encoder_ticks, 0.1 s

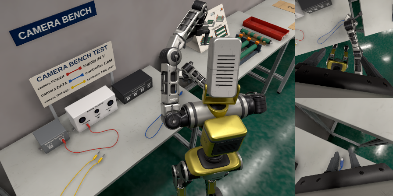R joints 50 -7 -35 66 2 -98 56, 588 -46 99, 38 -17 -91, -40 -92 0, 30. L joints 144 -3 -109 43 -37 115 -130, 404 2 544, 0 0 -100, 0 -100 0, 110. Torso joints 427. Base. Camera -644 443 1281, 69 -11 -72, -19 -98 -4
2616,1968,1647,2799,2069,937,2681,30,3684,2013,812,2543,1626,3358,566,110,427,0,0,2048

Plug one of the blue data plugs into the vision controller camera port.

2614,1971,1648,2804,2070,937,2680,30,3684,2012,812,2542,1626,3358,567,110,427,11,0,2088
